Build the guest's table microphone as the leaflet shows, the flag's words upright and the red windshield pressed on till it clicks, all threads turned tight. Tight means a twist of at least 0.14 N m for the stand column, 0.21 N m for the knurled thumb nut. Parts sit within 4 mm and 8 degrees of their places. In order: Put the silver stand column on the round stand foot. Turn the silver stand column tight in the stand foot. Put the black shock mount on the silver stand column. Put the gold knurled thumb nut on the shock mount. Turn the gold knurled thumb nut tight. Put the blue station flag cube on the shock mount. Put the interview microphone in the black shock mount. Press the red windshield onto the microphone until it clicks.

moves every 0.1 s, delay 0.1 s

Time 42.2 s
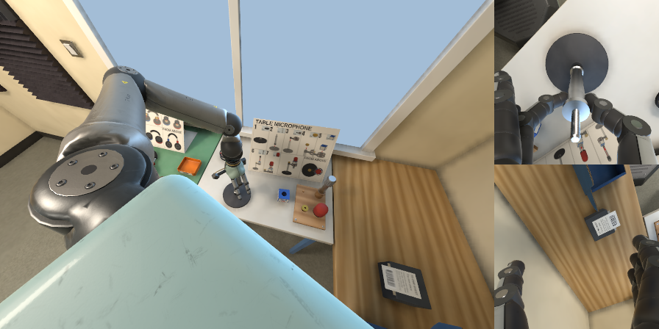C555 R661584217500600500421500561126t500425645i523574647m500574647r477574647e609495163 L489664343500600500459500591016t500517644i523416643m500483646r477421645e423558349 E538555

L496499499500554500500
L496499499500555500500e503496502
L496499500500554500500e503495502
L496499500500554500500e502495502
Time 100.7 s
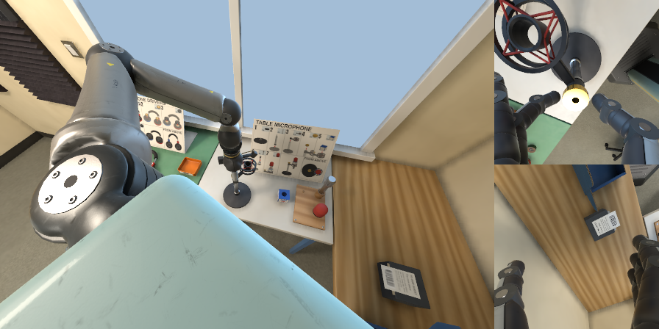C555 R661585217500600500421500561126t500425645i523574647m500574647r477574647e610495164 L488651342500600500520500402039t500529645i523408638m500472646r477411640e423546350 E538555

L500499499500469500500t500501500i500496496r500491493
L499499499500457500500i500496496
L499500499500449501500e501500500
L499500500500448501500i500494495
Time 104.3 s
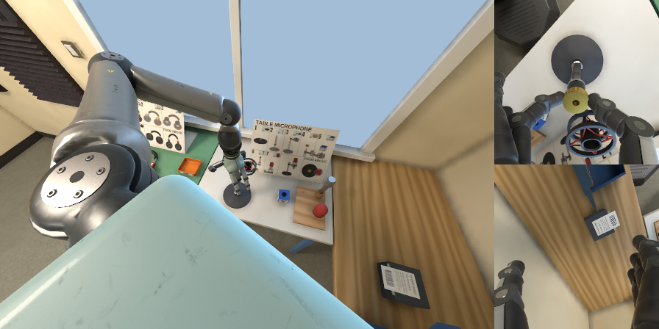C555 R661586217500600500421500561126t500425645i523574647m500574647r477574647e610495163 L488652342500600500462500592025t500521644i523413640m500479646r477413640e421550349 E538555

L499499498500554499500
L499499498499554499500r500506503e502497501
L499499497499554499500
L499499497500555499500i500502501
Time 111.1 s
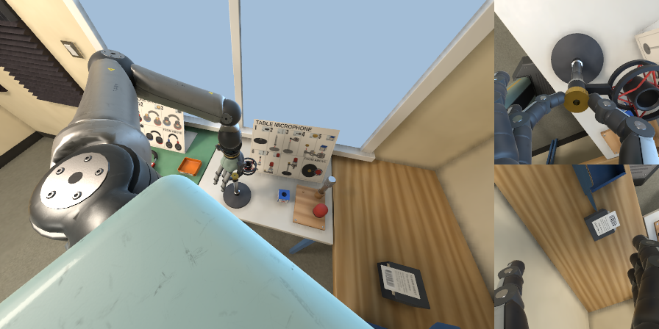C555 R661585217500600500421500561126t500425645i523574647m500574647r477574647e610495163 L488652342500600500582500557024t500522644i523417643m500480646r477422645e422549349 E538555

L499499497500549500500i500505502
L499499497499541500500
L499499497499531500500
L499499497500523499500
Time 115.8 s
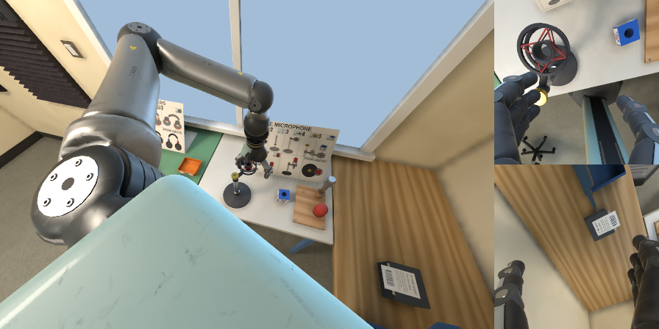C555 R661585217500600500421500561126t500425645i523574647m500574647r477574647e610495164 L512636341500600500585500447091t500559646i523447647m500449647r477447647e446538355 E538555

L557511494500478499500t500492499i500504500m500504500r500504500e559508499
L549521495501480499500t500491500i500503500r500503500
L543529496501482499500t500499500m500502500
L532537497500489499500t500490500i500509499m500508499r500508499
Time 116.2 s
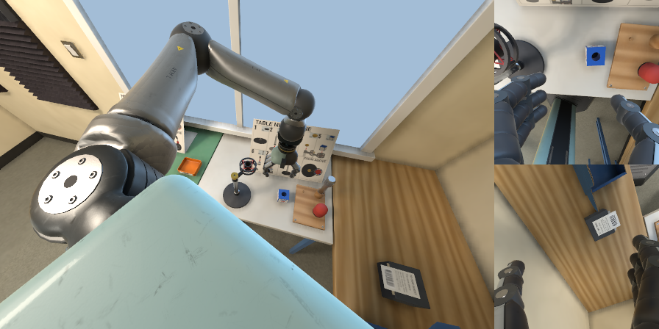C555 R661585217500600500421500561126t500425645i523574647m500574647r477574647e609495164 L537641338500600500597500477077t500551645i523455647m500456647r477455647e472540355 E538555

L521541499t500499500i500501500m500501500r500501500
L511543500t500496500e519532494
L505544500e514532494
L501546500501500499500
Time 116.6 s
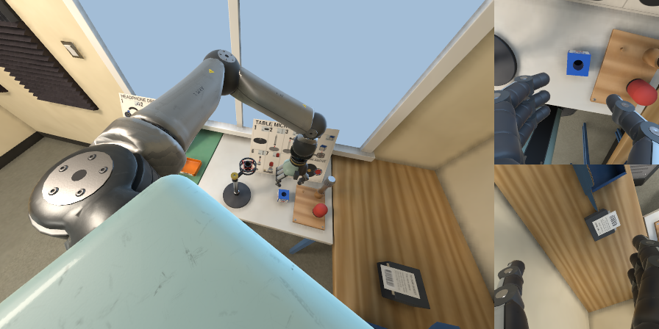C555 R660586217499600500421500561126t500425645i523574647m500574647r477574647e609495163 L549659337500600499599500487070t500546645i523459647m500459647r477458647e485553352 E538555

L498545500
L498536500
L498528500
L498515500
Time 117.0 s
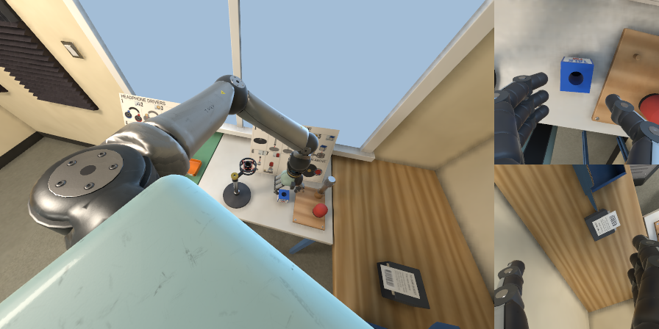C555 R660586217500600500421500561126t500425645i523574647m500574647r477574647e609495163 L550678337500600500599500487070t500545645i523457647m500458647r477457647e489565349 E538555

hold
hold
hold
hold
hold
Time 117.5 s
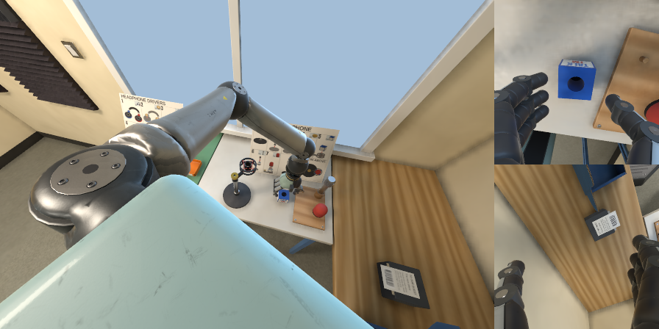C555 R660586217500600500421500561126t500425645i523574647m500574647r477574647e609495163 L550682337500600500599500487070t500545645i523457647m500458647r477457647e489567349 E538555

hold
L498499500
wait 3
L499508501500501500500
L498516501i500502500m500502500r500501500
L498520500500501500500i500501500m500501500r500500499
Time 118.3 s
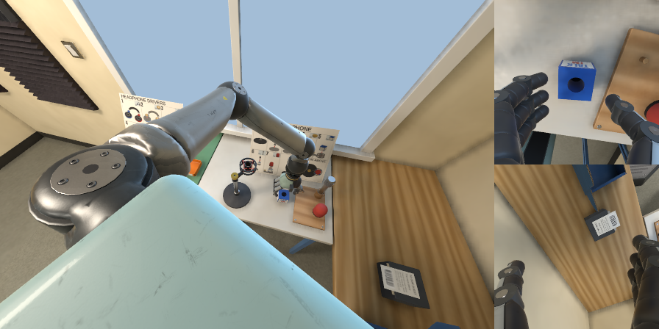C555 R660586217500600500421500561126t500425645i523574647m500574647r477574647e610495163 L549684338500600500599500486070t500545645i523457647m500458647r477457647e490568349 E538555

L498520500t500495500i500503500m500503500r500503500
L498519500t500499500i500501500m500501500r500501500
L499516500
L499509500t500494499i500504500m500504500r500504500
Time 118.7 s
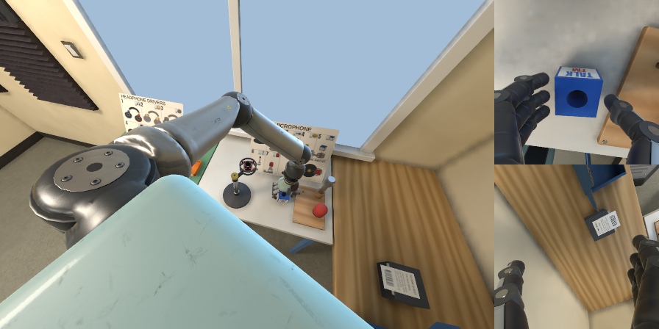C555 R660586217500600500421500561126t500425645i523574647m500574647r477574647e609495163 L549693338500600500599500485066t500543645i523459647m500460647r477459647e491574346 E538555

Lt500499500i500501500m500500499r500501500
Lm500499500
Lt500499500i500502500m500502500r500502500
Lt500495500i500505500m500505501r500505500
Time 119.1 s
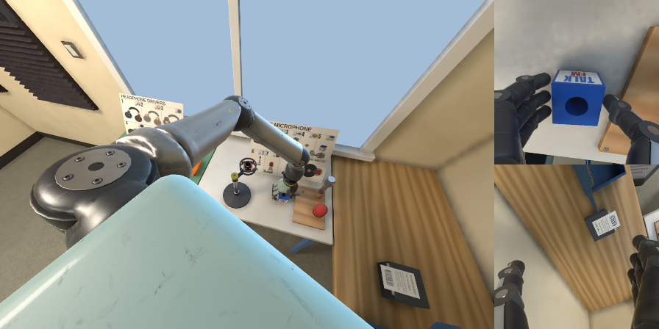C555 R660586217500600500421500561126t500425645i523574647m500574647r477574647e609495163 L549695338500600500599500485064t500542645i523461647m500460646r477460647e492575345 E538555

Lm500505500
Lt500495500i500505500m500505500r500505500
Lt500495500i500505500m500505500r500505500
Lt500495500i500505500m500505500r500505500
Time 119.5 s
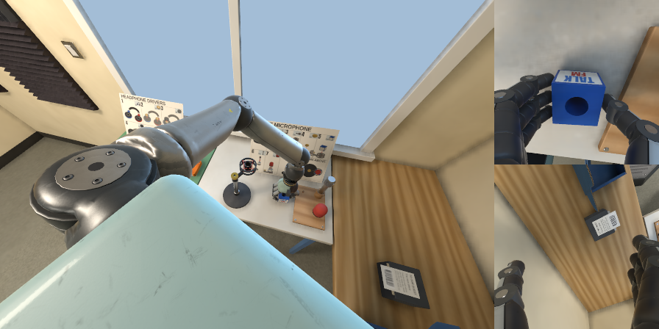C555 R660586217500600500421500561126t500425645i523574647m500574647r477574647e609495163 L549695338500600500599500485054t500537645i523466647m500466647r477466647e492575345 E538555

Lt500499500i500506500m500505500r500505500
Lt500496499i500502499m500501499r500502499
Lt500489498i500504499m500504499r500504499
Lt500482495i500506498m500506498r500506498
Lt500482496i500508499m500508499r500507499
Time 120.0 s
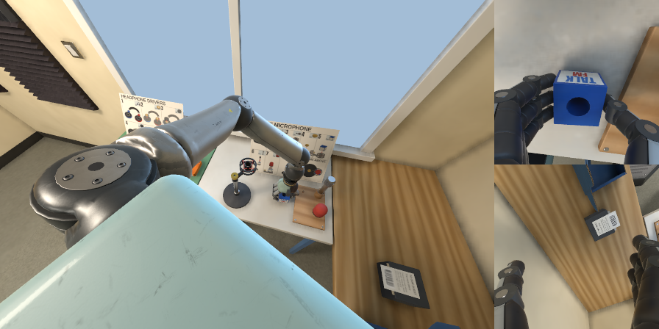C555 R660586217500600500421500561126t500425645i523574647m500574647r477574647e609495163 L549695338500600500599500485050t500536645i523468647m500468646r477468647e492575346 E538555

Lt500482496i500509498m500509498r500509498
Lt500483496i500510498
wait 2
L499489499
L499477499
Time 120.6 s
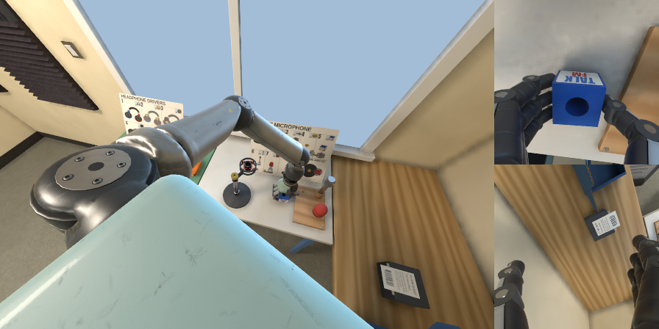C555 R660586217500600500421500561126t500425645i523574647m500574647r477574647e609495163 L549695337500600500599500485049t500534645i523468647m500468646r477468646e492575345 E538555

L499463500
L497454500
L495446502
L491444503
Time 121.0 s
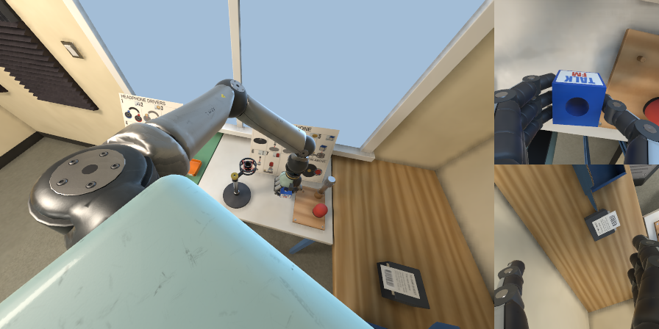C555 R660586217499600500421500561126t500425645i523574647m500574647r477574647e609495163 L549677338501600500599500485049t500534645i523468647m500468646r477468646e488566349 E538555

L486444505
L479448507499497501500e476466509
L474454510499487501500
L470461512500476501500
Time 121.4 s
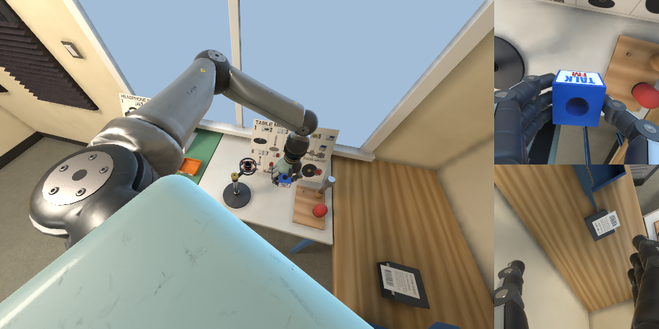C555 R660586217499600500421499561126t500425645i523574647m500574647r477574647e609495163 L542654341500600500599500490049t500534645i523468647m500468646r477468646e478551354 E538555

L465467515500472501500e463479505
L459470517499471501500e460476502
L454473518499471501500e454479500
L453476519500471501500e453480497
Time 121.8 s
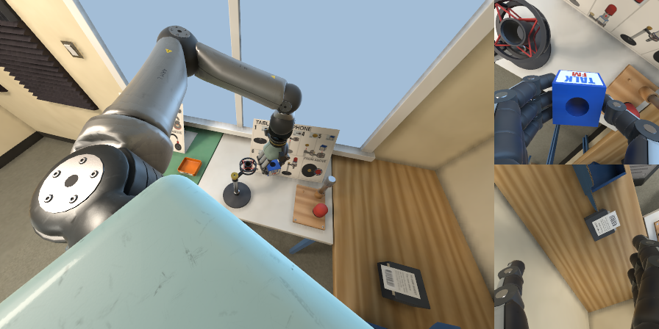C555 R661585217499600500421499561126t500425645i523574647m500574647r477574647e609495163 L526639348500600500595500532049t500534645i523468647m500468646r477468646e461541356 E538555

L454479518499473501500e455486494
L457481517499475501500e457495493
L466484514500480501500e466497493
L476488510500486500500e478493493
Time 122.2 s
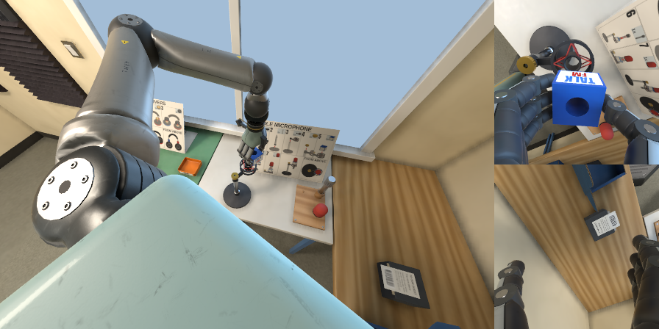C555 R661586217500600500421500561126t500425645i523574647m500574647r477574647e610495163 L507631356500600499575501566049t500534645i523468647m500468646r477468646e440536354 E538555

L487494505500493500500
hold
L499500499500500501500
hold
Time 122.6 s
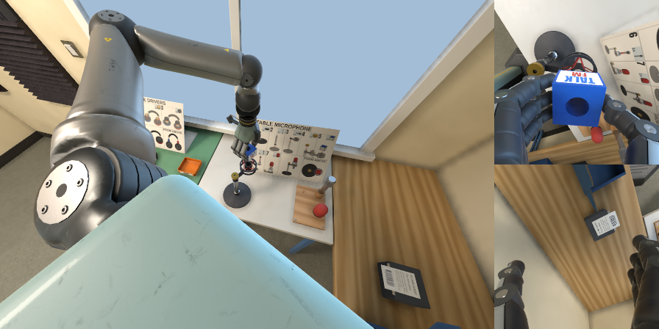C555 R661585217500600500421500561126t500425645i523574647m500574647r477574647e610495164 L503628358500600499568501573049t500534645i523468647m500468646r477468646e433534352 E538555

hold
hold
L499505499
L500512499
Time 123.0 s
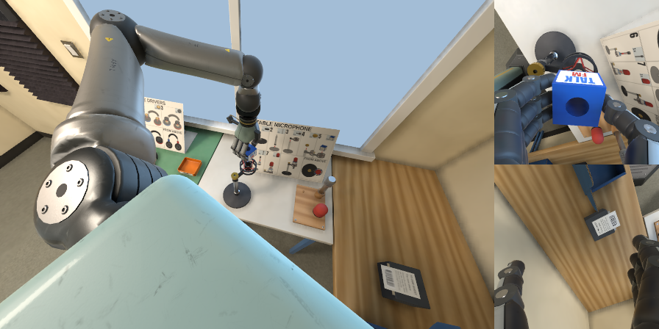C555 R661585217500600500421500561126t500425645i523574647m500574647r477574647e610495164 L503629358499600499568501573049t500534645i523468647m500468646r477468646e433534352 E538555

L500518499501500499500
L500519499
L500517499
L499515499500500499500
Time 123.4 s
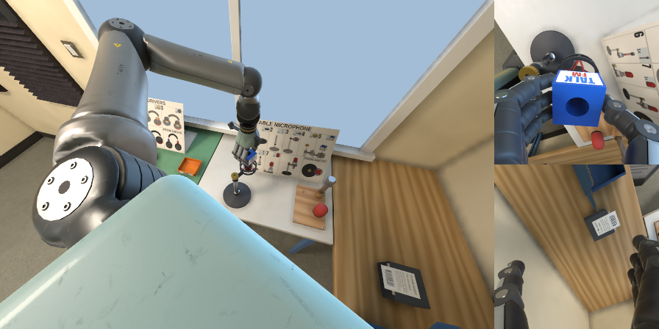C555 R661585217500600500421500561126t500425645i523574647m500574647r477574647e610495163 L503636357500600500568500573049t500534645i523468647m500468646r477468646e435537353 E538555

L499514499
L499512499
L499506499
hold
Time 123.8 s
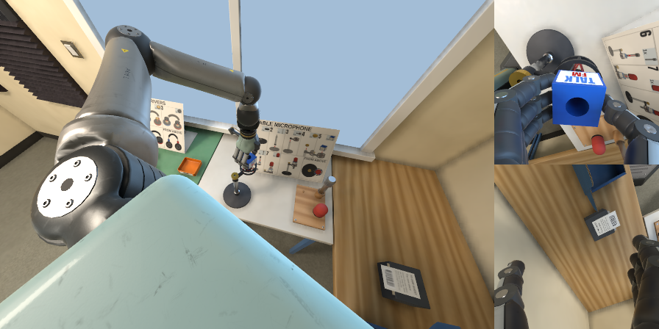C555 R661585217500600500421500561126t500425645i523574647m500574647r477574647e610495163 L503642357501600499568500573049t500534645i523468647m500468646r477468646e436540354 E538555

L499499499
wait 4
L499500500
L499501500
L499502499
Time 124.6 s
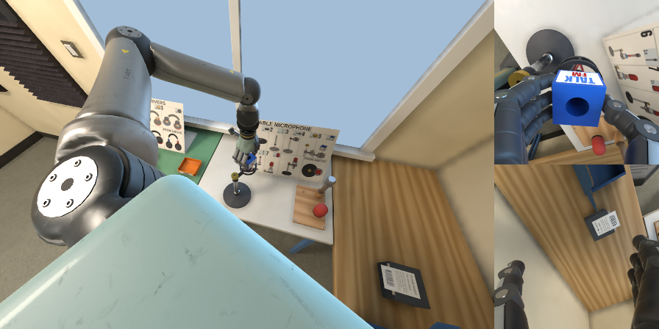C555 R661585217500600500421500561126t500425645i523574647m500574647r477574647e610495164 L503643357501600500568500573049t500534645i523468647m500468646r477468646e436540354 E538555

L499502499
L499502499
L499502500
L499502500
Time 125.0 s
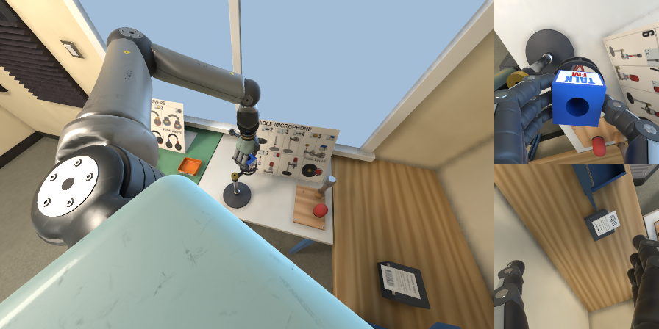C555 R661585217500600500421500561126t500425645i523574647m500574647r477574647e610495164 L503644357501600500568500573049t500534645i523468647m500468646r477468646e436541354 E538555

L499499499
hold
hold
hold
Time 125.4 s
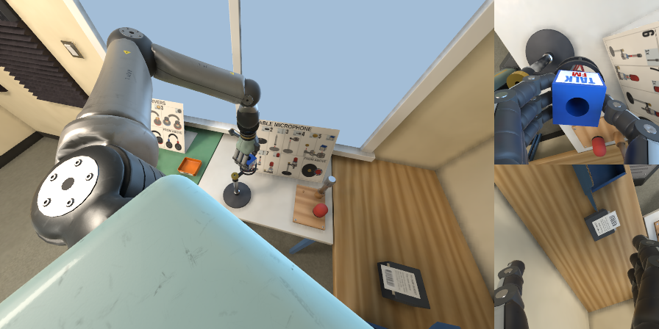C555 R661585217500600500421500561126t500425645i523574647m500574647r477574647e610495164 L503644357501600500568500573049t500534645i523468647m500468646r477468646e436541354 E538555

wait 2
Lt500488498i500507499m500506499r500506499
Lt500497500i500502500m500502500r500502500
Lt500501500i500499500m500499500r500499500
hold
L499500500i500499500m500499500r500499500
Lt500501500i500499500m500499500r500499500
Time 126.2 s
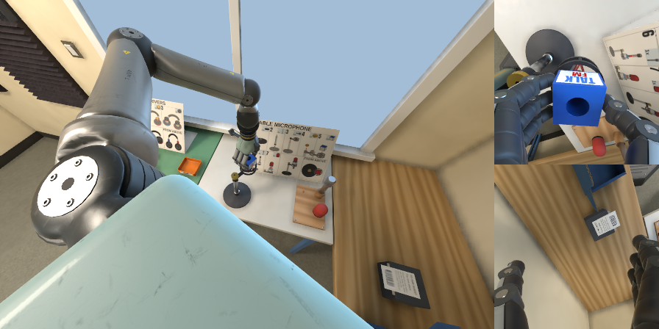C555 R661585217500600500421500561126t500425645i523574647m500574647r477574647e610495164 L503644357501600500568500573052t500537645i523467647m500466646r477466647e436541354 E538555

Lt500503500i500497500m500497500r500496500
Lt500507500i500492500m500493500r500493500
Li500493500
Lt500504500
hold
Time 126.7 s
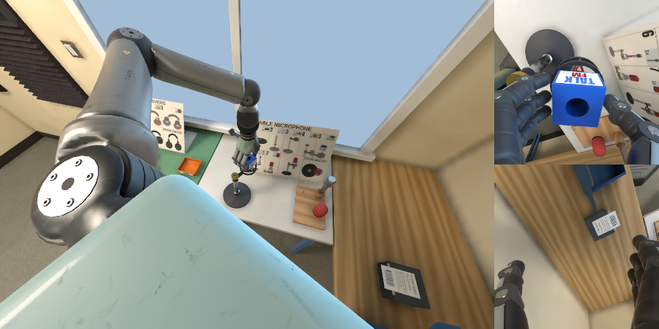C555 R661585217500600500421500561126t500425645i523574647m500574647r477574647e610495164 L503644357501600500568500573064t500542645i523460647m500460646r477460647e436541354 E538555

hold
L499497499t500498500i500502500m500502500r500502500
L499488499t500499500i500501500m500501500r500501500
L502478499t500494500i500503500m500503500r500503500
L512468497t500498500i500502500m500502500r500502500
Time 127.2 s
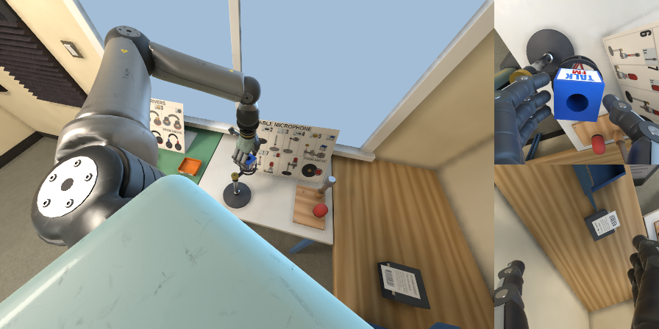C555 R661585217500600500421500561126t500425645i523574647m500574647r477574647e610495163 L503640357501600500568500573063t500542645i523460647m500460646r477460647e435540353 E538555

L526467494500498500500i500501500m500501500r500501500
L543479492500494501500t500493499i500504500m500504500r500504500
L557493490500490501500t500498500i500502500m500502500r500502500e562491506
L563504488500489500500t500496500i500502500m500502500r500502500
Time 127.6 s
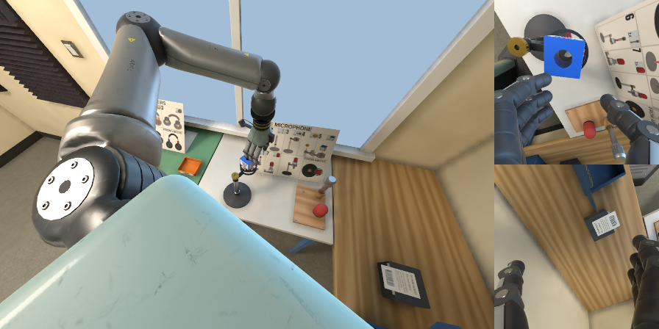C555 R661585217500600500421500561126t500425645i523574647m500574647r477574647e610495164 L518630355501600500564500577056t500537645i523463647m500463646r477463647e445535355 E538555

L561510488501490500500t500501500
L560512487501490500500
L559512487500491500500
L559512488500491499500
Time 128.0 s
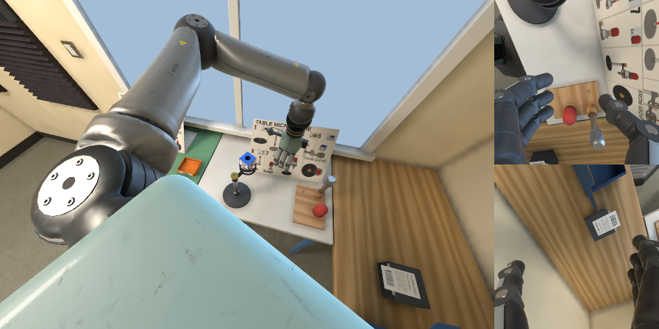C555 R661585217500600500421500561126t500425645i523574647m500574647r477574647e609495163 L545634349500600500551500586055t500537645i523464647m500464646r477464647e473536354 E538555

L560512489501491499500e561511479
L560512489501491499500
L561512489501492499500
L558512489501492499500
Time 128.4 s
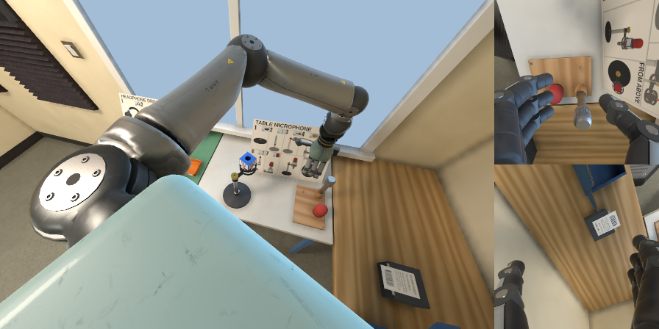C555 R660586217500600500421500561126t500425645i523574647m500574647r477574647e609495163 L572640344500600499538501592055t500537645i523464647m500464646r477464647e499541346 E538555

L553510490501492499500
L541508493501493499500
L529505495501496499500
L513501498501498499500
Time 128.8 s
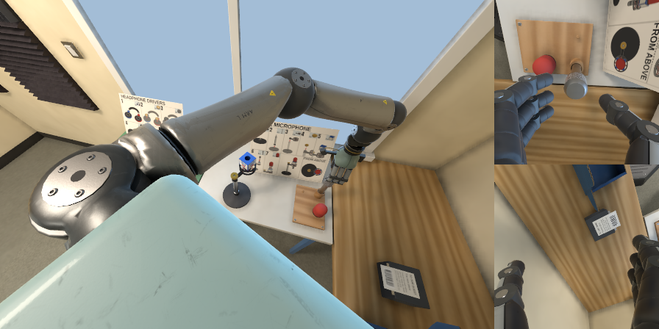C555 R660586217500600500421500561126t500425645i523574647m500574647r477574647e609495164 L593645340500600500528501596055t500537645i523464647m500464646r477464647e522549328 E538555

L502499500
hold
hold
hold
